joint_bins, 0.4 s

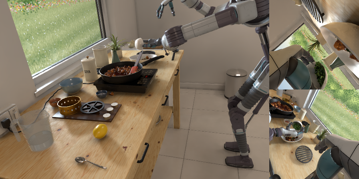R joints 73 57 -21 106 80 -92 -2, 682 -365 1214, 0 -1 -100, 82 58 -1, 119, tips 21 -14 152, 30 130 154, 6 130 155. L joints 95 19 -103 96 -22 -89 13, 835 -4 1040, 72 69 10, -69 72 0, 89, tips 22 -3 154, 30 -112 155, 6 -114 155. Torso joints 497. Base. Camera 302 1655 1461, 32 -84 -43, -95 -31 -10

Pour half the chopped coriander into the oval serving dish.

128 128 128 128 128 128 128 255 128 128 128 128 128 128 128 128 128 128 129 129 128 128 129 128 159 128 128 128 128 128 128 128 128 128 128 128 128 128
